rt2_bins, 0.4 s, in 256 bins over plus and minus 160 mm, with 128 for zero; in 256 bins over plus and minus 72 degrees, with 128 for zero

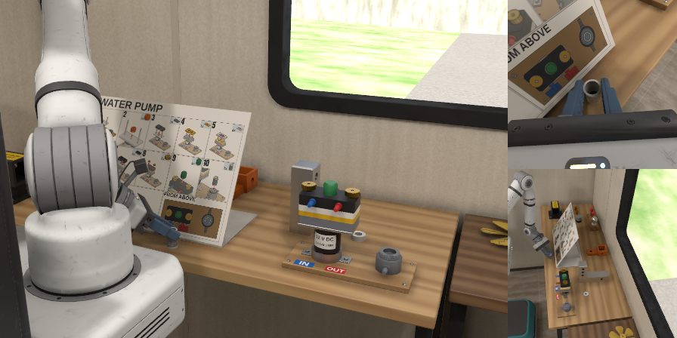R 427 93 35, 57 -53 -63, -68 -73 0, 23. Base. Camera -508 -542 566, 85 40 -33, 43 -90 1

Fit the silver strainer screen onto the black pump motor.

0 128 128 132 128 128 128 208 128 128 128
